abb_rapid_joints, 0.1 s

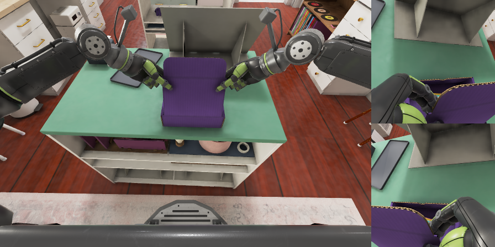R joints 94 57 -94 107 105 -49 77, 474 -105 882, -29 78 -56, 86 -4 -51, 3, tips 15 35 124, 23 53 124, 6 51 125, -10 43 57, -22 42 51. L joints 76 46 -70 102 95 -62 79, 479 51 883, -37 -75 -55, -86 4 51, 7, tips 16 -34 124, 23 -58 124, 6 -54 125, -10 -42 57, -21 -41 52. Torso joints 264. Base. Head 0 55. Camera 93 -1 1227, 57 0 -82, 0 -100 0
T_ROB_R: MoveAbsJ [94.0,56.6,-93.7,106.9,104.6,-49.3,77.0], vmax, fine, tool0;
T_ROB_R: g_MoveTo 2.6;
T_ROB_R: Set_thumb [14.8,34.6,124.1];
T_ROB_R: Set_index [22.6,53.1,123.9];
T_ROB_R: Set_middle [6.4,51.2,125.0];
T_ROB_R: Set_ring [-9.8,42.8,56.7];
T_ROB_R: Set_little [-22.1,41.8,51.4];
T_ROB_L: MoveAbsJ [76.0,45.6,-69.7,102.1,94.7,-62.0,78.7], vmax, fine, tool0;
T_ROB_L: g_MoveTo 7.1;
T_ROB_L: Set_thumb [15.7,-33.8,123.7];
T_ROB_L: Set_index [23.5,-58.0,124.5];
T_ROB_L: Set_middle [6.5,-53.9,124.7];
T_ROB_L: Set_ring [-9.7,-42.5,57.2];
T_ROB_L: Set_little [-21.4,-40.9,52.4];
Set_torso [264.1];
Set_base [0.0,0.0,0.0];
Set_head [0.0,55.0];

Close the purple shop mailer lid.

T_ROB_R: MoveAbsJ [93.6,52.0,-94.9,97.9,113.1,-54.9,73.5], vmax, fine, tool0;
T_ROB_R: g_MoveTo 0.0;
T_ROB_R: Set_thumb [15.7,46.6,120.2];
T_ROB_R: Set_index [22.5,50.8,123.2];
T_ROB_R: Set_middle [5.6,44.7,122.0];
T_ROB_R: Set_ring [-9.8,43.3,56.1];
T_ROB_R: Set_little [-21.8,41.9,51.5];
T_ROB_L: MoveAbsJ [76.4,41.3,-70.2,93.0,100.7,-67.8,76.4], vmax, fine, tool0;
T_ROB_L: g_MoveTo 0.0;
T_ROB_L: Set_thumb [14.7,-38.7,122.6];
T_ROB_L: Set_index [22.9,-57.2,123.9];
T_ROB_L: Set_middle [5.9,-49.9,123.1];
T_ROB_L: Set_ring [-9.8,-42.6,57.1];
T_ROB_L: Set_little [-20.9,-40.7,52.5];
Set_head [0.2,55.0];
